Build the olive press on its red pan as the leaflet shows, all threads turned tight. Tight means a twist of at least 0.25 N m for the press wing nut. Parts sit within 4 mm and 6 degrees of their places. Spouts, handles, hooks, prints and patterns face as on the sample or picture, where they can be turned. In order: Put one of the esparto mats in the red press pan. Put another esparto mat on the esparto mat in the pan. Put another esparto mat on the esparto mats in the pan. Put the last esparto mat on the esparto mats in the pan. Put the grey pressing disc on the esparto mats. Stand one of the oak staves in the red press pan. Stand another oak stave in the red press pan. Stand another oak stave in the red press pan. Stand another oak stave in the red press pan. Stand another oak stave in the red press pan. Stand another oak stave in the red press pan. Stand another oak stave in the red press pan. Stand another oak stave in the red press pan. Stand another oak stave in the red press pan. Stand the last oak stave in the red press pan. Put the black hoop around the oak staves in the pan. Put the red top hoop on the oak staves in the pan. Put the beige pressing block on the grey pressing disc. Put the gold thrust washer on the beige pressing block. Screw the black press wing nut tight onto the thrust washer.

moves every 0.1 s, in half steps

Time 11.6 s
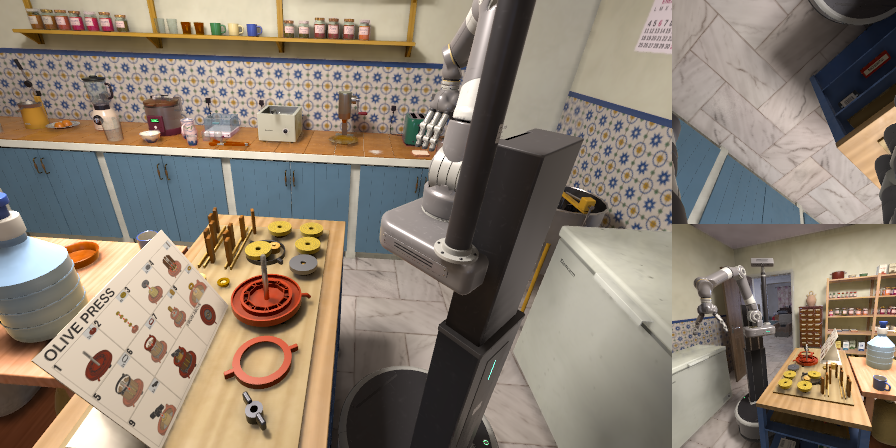C529 R600586565500600500422500437152t500408676i530590678m500590678r470590678e593479473

R500550500e502542501
R500546500e502542501
R498540499e500540500
R498538499e498540499
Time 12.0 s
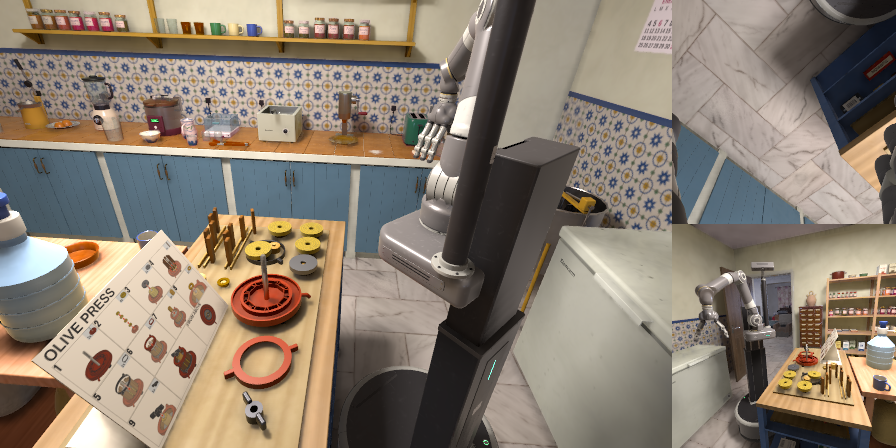C529 R600596565500600500422500437152t500408676i530590678m500590678r470590678e593489474

R500538500e498540499
R500540500e500540500
R500538500e500540500
R500532500e497540498
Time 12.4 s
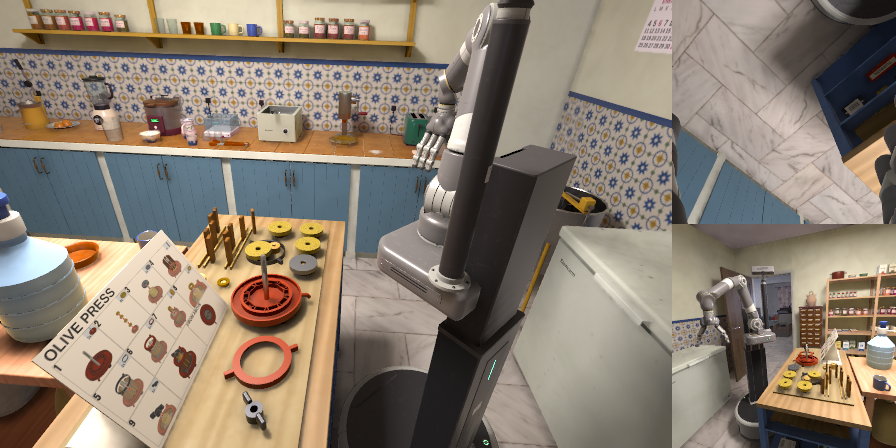C529 R600604565500600500422500437152t500408676i530590678m500590678r470590678e593498474

R500522500e496532495
hold
hold
hold
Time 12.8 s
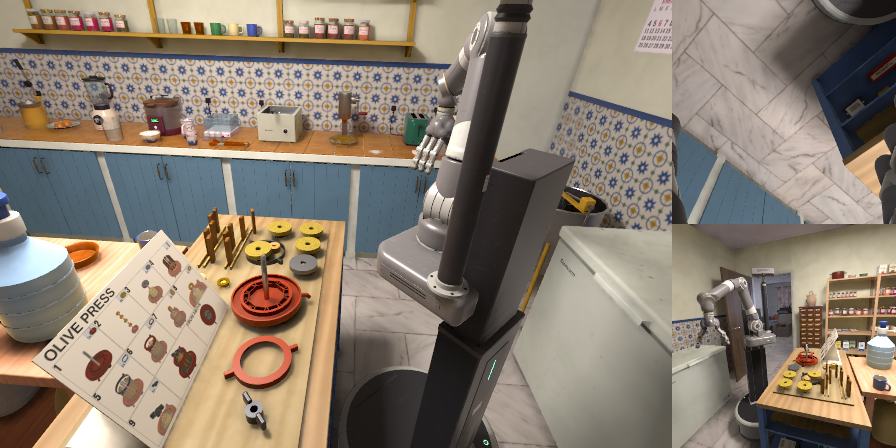C529 R600606565500600500422500437152t500408676i530590678m500590678r470590678e593502473

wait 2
Ri500501500r500501500
Ri500508497r500508497
Ri500517491r500517491
Ri500528483r500528483
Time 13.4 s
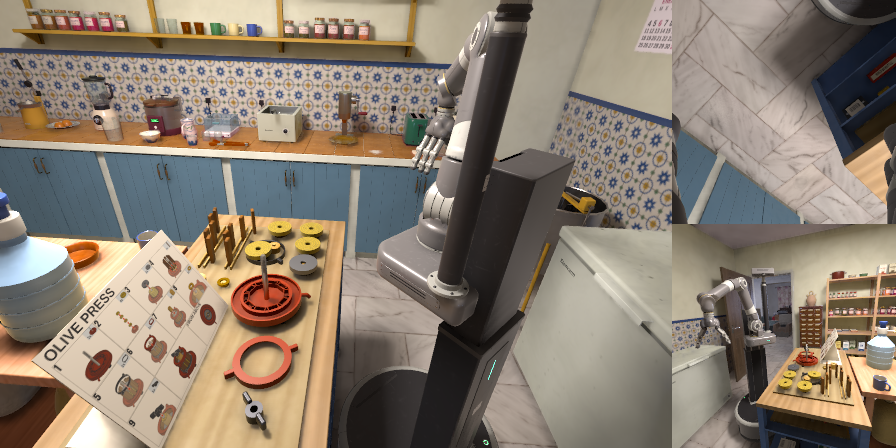C529 R600606565500600500422500437152t500408676i530601673m500590678r470601673e593502473

Ri500524485r500524485
Ri500518487r500518487
Ri500509493r500509493
hold
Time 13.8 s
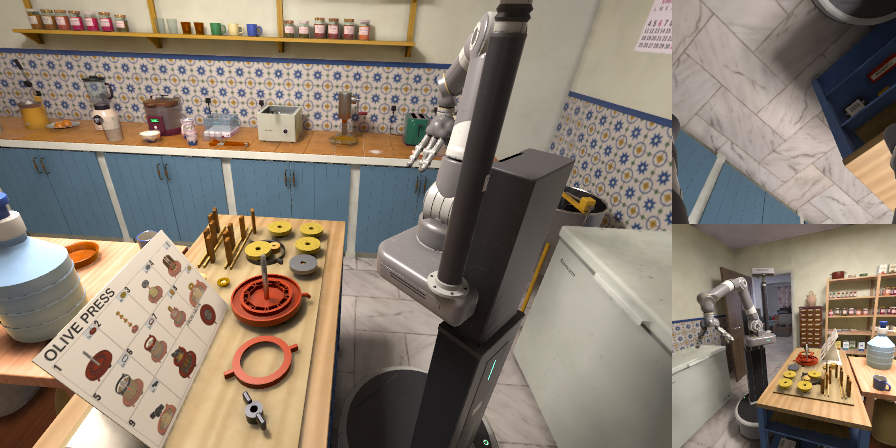C529 R600606565500600500422500437152t500407676i530624658m500590678r470624658e593502473

hold
R485506494498504499500
R467514488497506498500t500504500m500496500
R441526482495510496500t500512500m500488500
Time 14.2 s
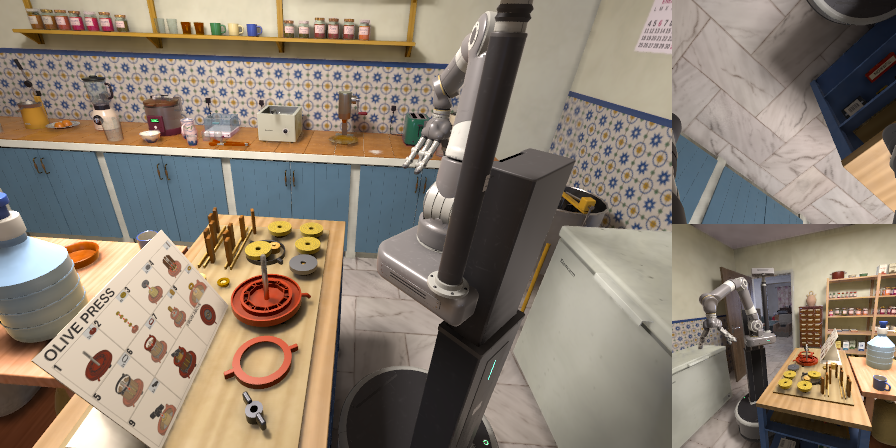C529 R595609563501600498420500440152t500410676i530623658m500588679r470623658e592501473

R421536476494516495500
R410540471492518494500t500510499m500490499
R405542470491518496500t500508499m500490499
R405544470492520497500t500507500m500489500
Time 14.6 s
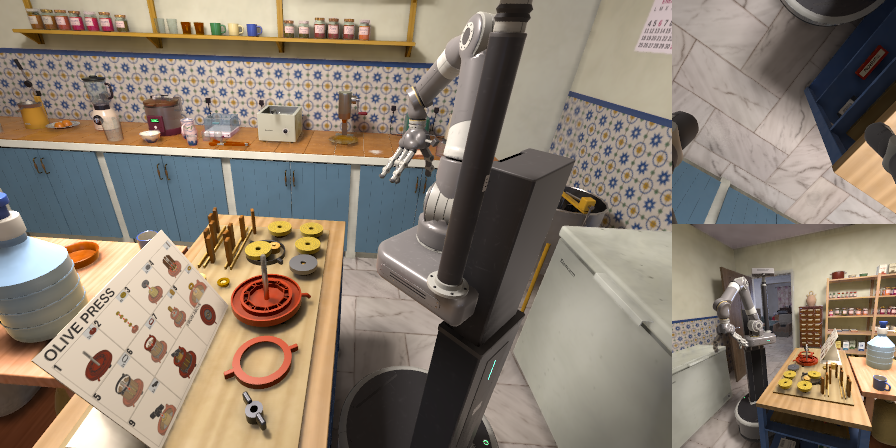C529 R575618557504600492412500452126t500423676i530623658m500572678r470623658e588502476

R405546470492520497500t500507500m500490500
R405544470490518497500t500507500m500495500
R405544470490518497500t500507500m500496500
R407544471491520498500t500499500m500497500e492520548
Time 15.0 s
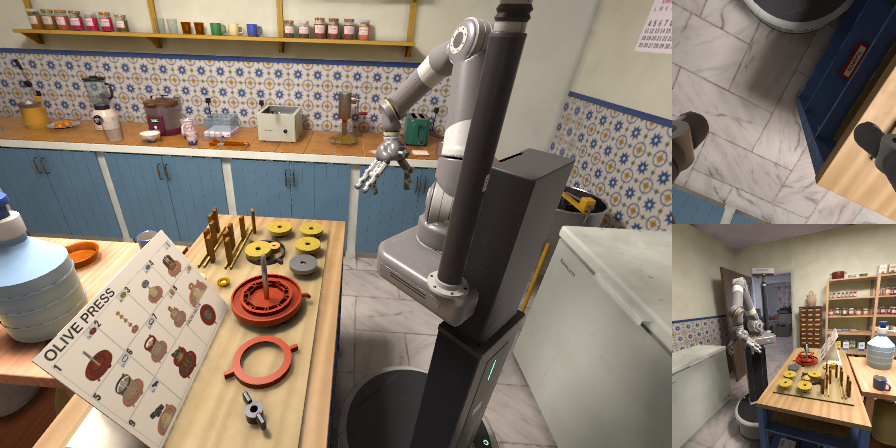C529 R554628550506599484406500466112t500430676i530623658m500565678r470623658e585505485

R407544468491520498500t500502501i500499500m500488501r500499500e489524552
R405542470490518500500t500503499i500501499m500499500r500501499
R405544470490518500500t500505499i500502498m500502500r500502498
R407544471490520500500i500503497r500503497
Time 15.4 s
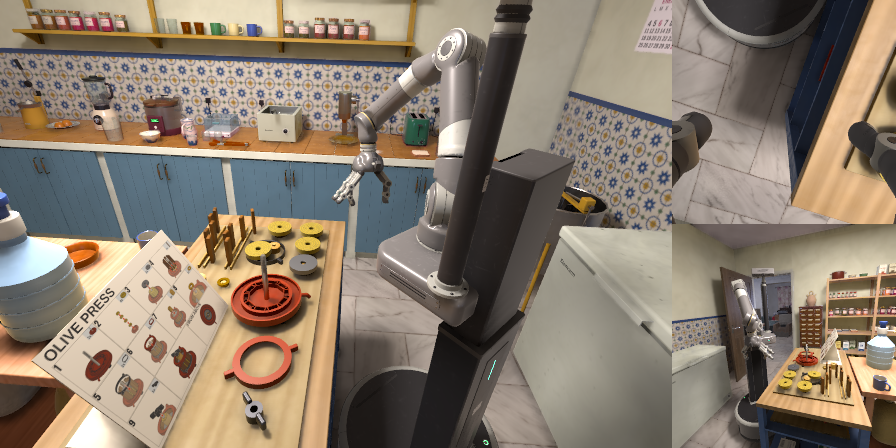C529 R533638543505597475402500480106t500433676i530621660m500562678r470621660e581511497

R405544470492520501500t500502500i500505496r500505496
R405544470492518501500
R407544471492518501500
R407544471492520501500r500503497
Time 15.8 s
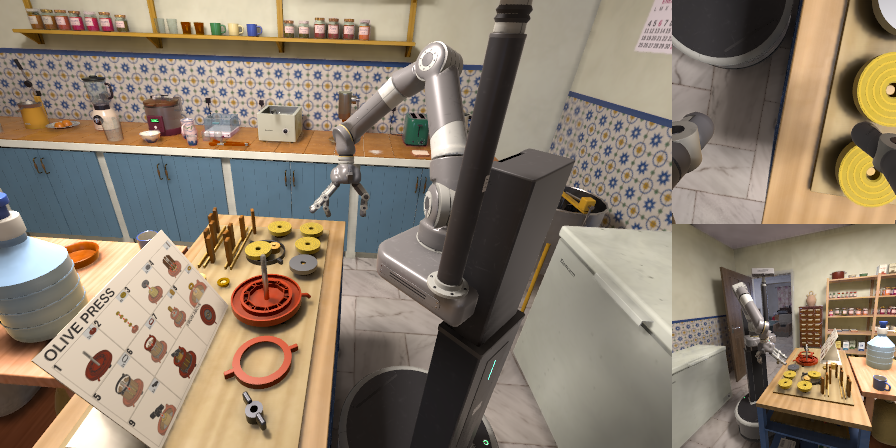C529 R511648536501595468400500495106t500434676i530623658m500564678r470624658e572519509

R407544471492520501500
R408544469490520503500
R408546469492520504500r500503497
R413544473492518504500e460548537
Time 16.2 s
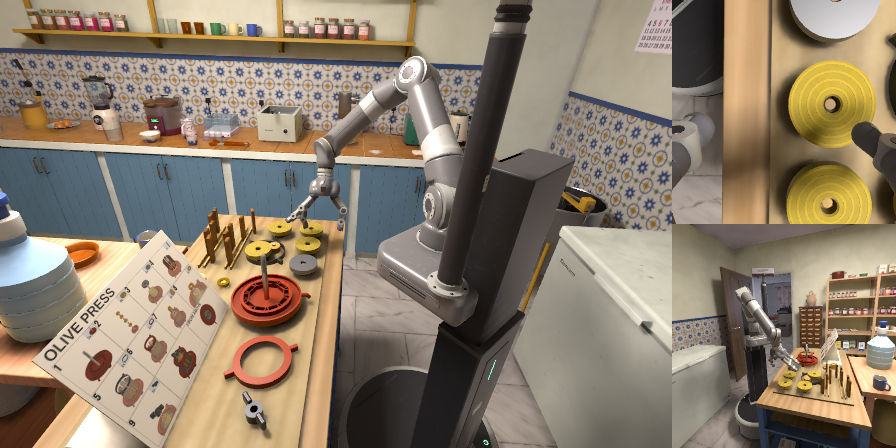C529 R491658529496592462401500511106t500434676i530624658m500564678r470622659e561529518

R422542477492516504500
R445536484495512504500
R469526492498508503500
R487512498
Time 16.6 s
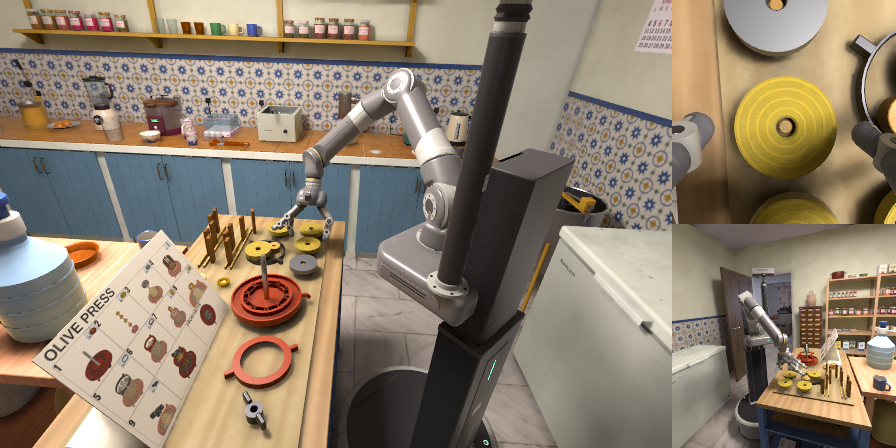C529 R480665525492590458402500519106t500434676i530624658m500564678r470622659e554537524

hold
R500500500
hold
R500502500
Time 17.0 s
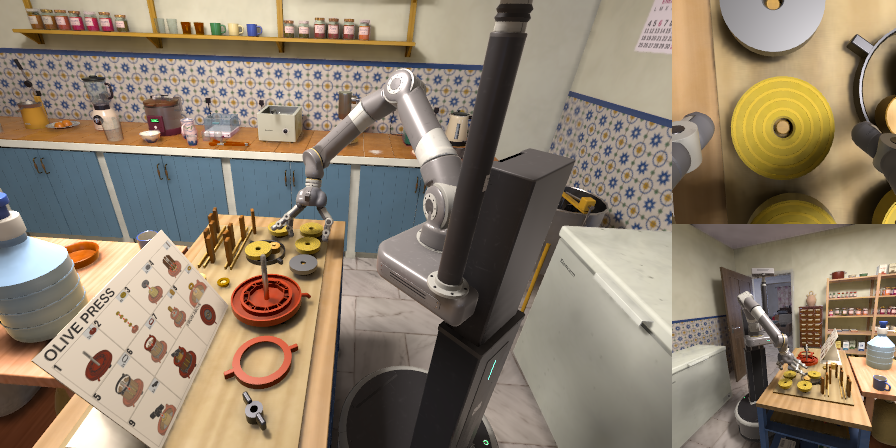C529 R480665525491591458402499519106t500434676i530624658m500564678r470622659e554538524

R500510500
R500518500
R500526500
R500530500t500504500i500501499m500496500r500503498
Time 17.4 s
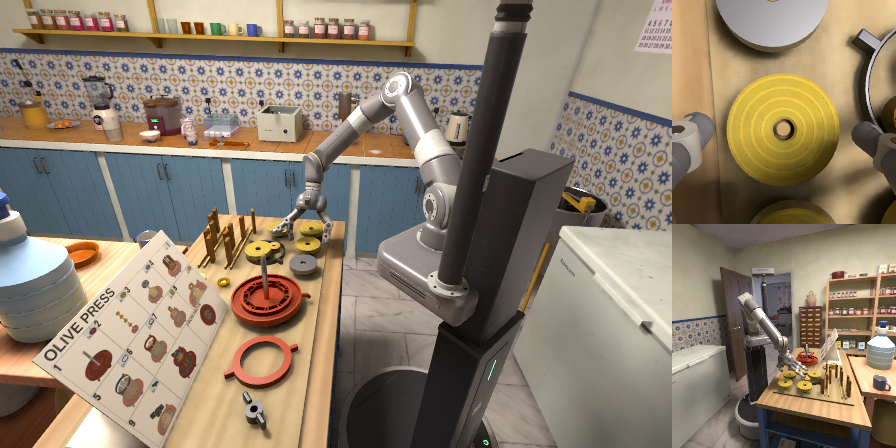C529 R480670525491590458402499518106t500434676i530624658m500564678r470622659e553540525

R500528500t500505500m500495500
R500522500
Rt500503500m500495500
R500502500t500502500m500495500
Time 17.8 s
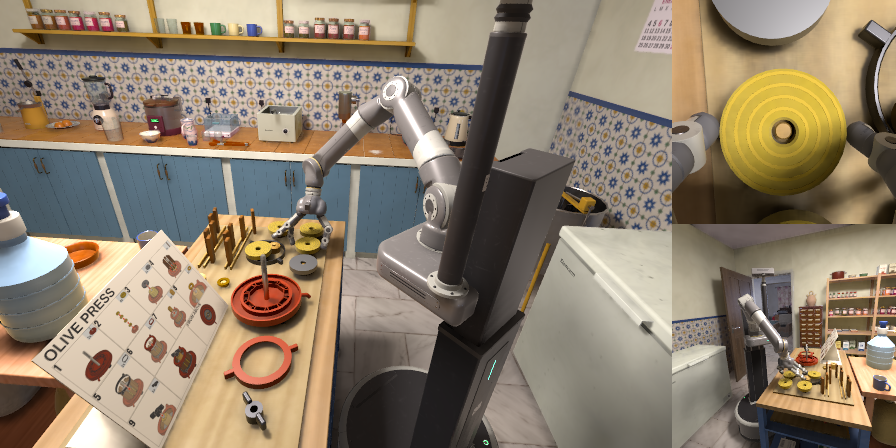C529 R480674525491591458402499518096t500438676i530623659m500558678r470624657e552543527

Rt500502500m500495500
Rt500503500m500495500
Rt500504500m500495500
Rt500504500m500495500
Rt500499500m500499500
Rt500503500i500501499m500494500r500498502
Rt500507500i500497502m500488499r500493506
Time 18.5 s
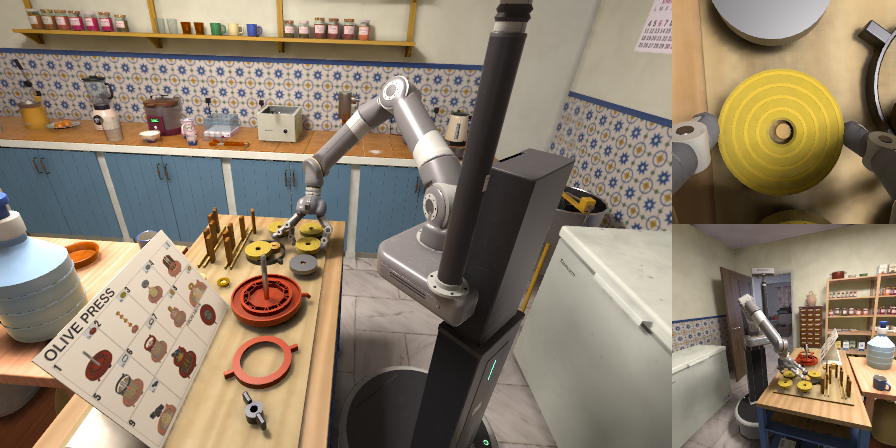C529 R480674525491591458402499519089t500440676i530623659m500553678r470624657e552543527

Rt500510500i500493506m500484499
R500498500i500492507r500492506
R500484500t500512499i500493505m500484498r500492506
R498468496i500494504r500492506
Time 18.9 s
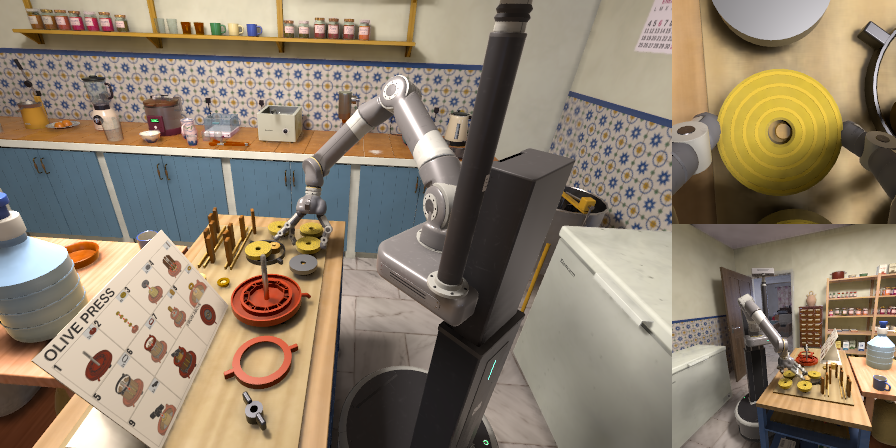C529 R479672525491590458402499519086t500441676i530613667m500551678r470615664e552542526

R492452474i500494504r500492505
R484442448500502500500t500511500i500494504r500492505
R475440429i500494504r500492505
R472442420500502500500i500496502r500492505
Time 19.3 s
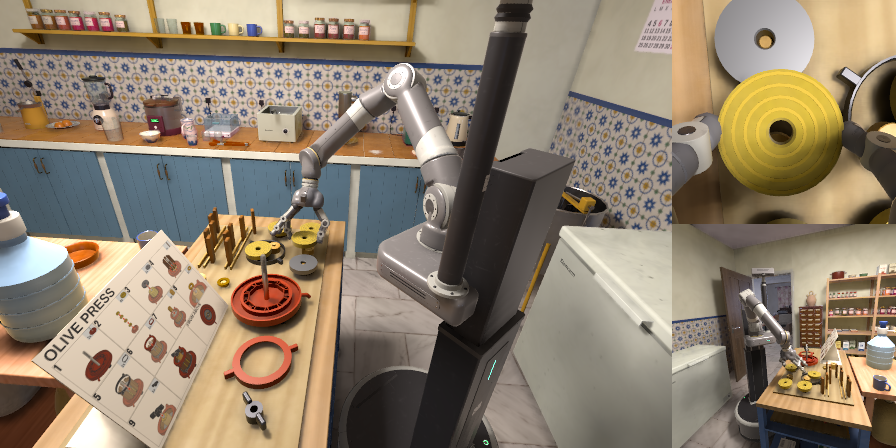C529 R476661515490591459402498520086t500442676i530606672m500551678r470606671e552532519

R470446416500502500500r500492505
R470446416498502499500
R470448416498504499500i500497501r500496502
R470448416i500496502r500499500
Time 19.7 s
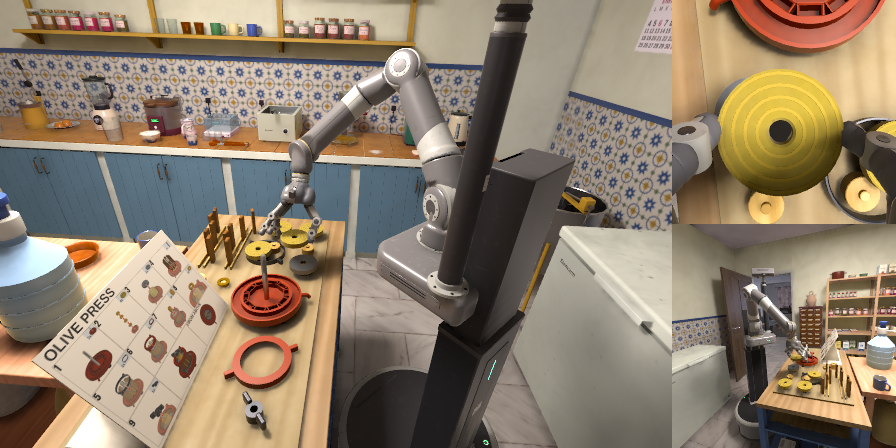C529 R469649497490591459402499522086t500442676i530603673m500551678r470598675e550523508

R471448414499502502500i500495502r500499500
R471448414499502502500i500495502r500499500
R470448416498502499500r500497501
R470448416498502499500i500497501
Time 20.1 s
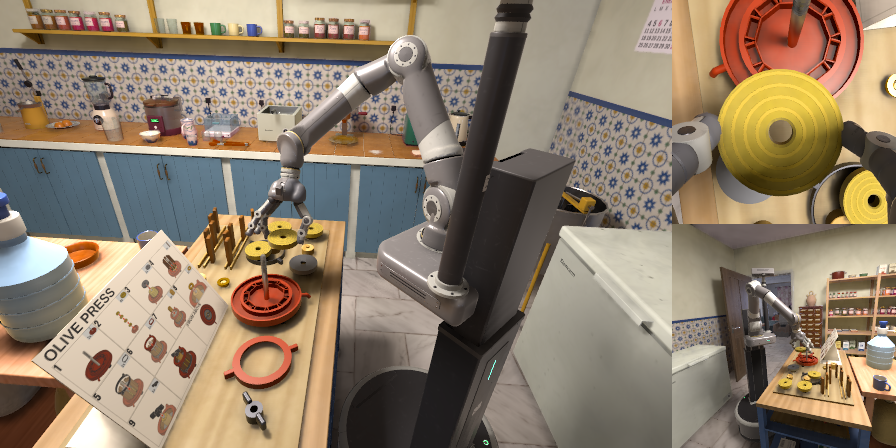C529 R463637477489591460403499524086t500442676i530597675m500551678r470596676e549515497

R471450414499504502500e497480460
R471454414
R472466417497502500500
R472484424498502499500
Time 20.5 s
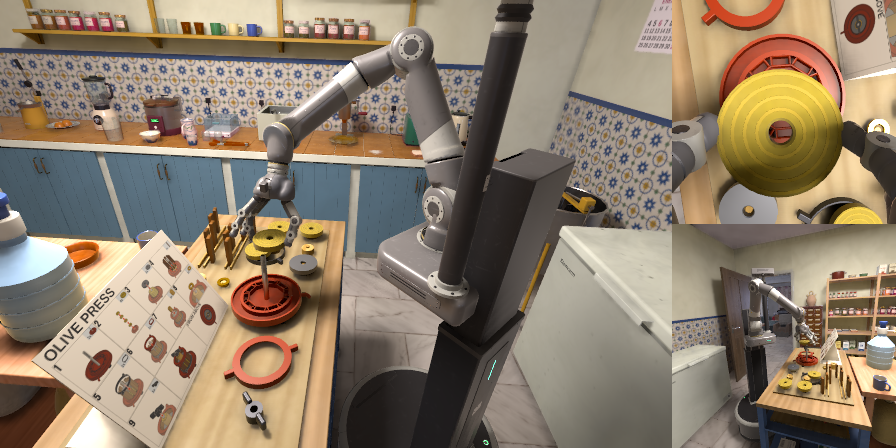C529 R456627458488591460403499526086t500441676i530595676m500551678r470595676e547511488

R481506451
R493520480
R500516497
hold
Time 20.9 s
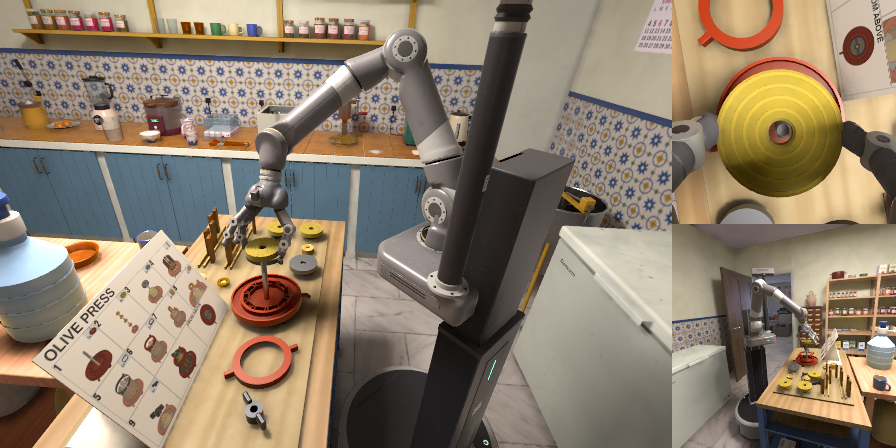C529 R453630452488591460404499527086t500441676i530595676m500551678r470595676e543512487

hold
hold
hold
hold
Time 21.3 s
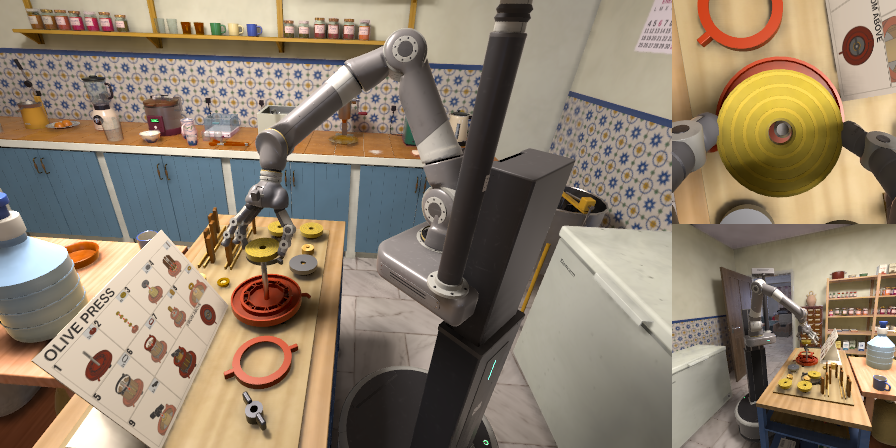C529 R453630452488591459404499527086t500441676i530595676m500551678r470595676e543512487

hold
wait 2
R499508502498500503500
R499518502
R499522502498502503500
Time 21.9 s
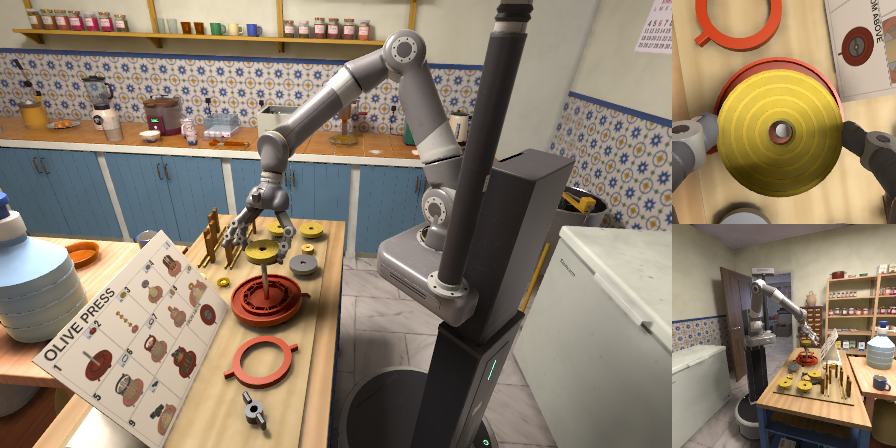C529 R453632452487590458404498526086t500441676i530595676m500551678r470595676e543513489

R499522502
R500528500500500500500
R500538500
R500558500
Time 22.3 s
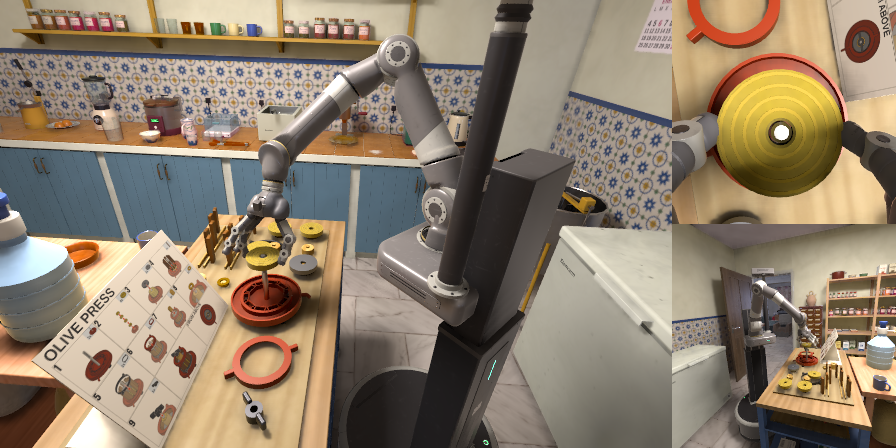C529 R453639452486590458404498527086t500441676i530595676m500551678r470595676e540516492

R502576501
R502586501
R500586500
R500572500
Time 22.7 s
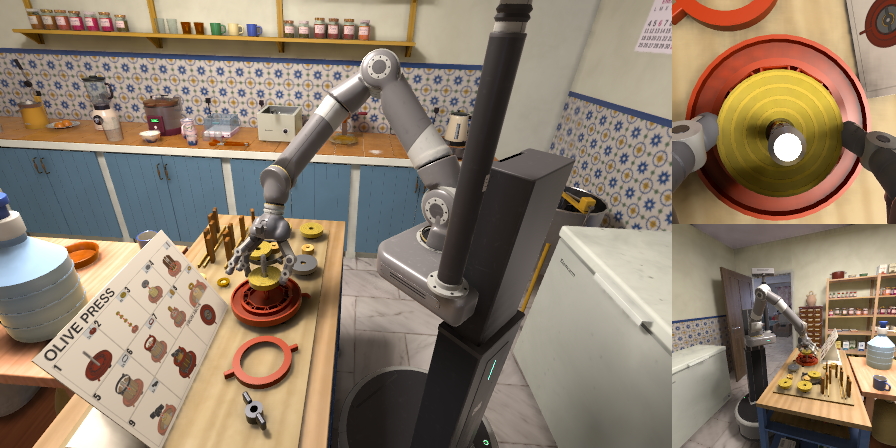C529 R453657452487590458404498527086t500441676i530595676m500551678r470595676e530525498

R500556500
R502538501
R502522501
R500510500
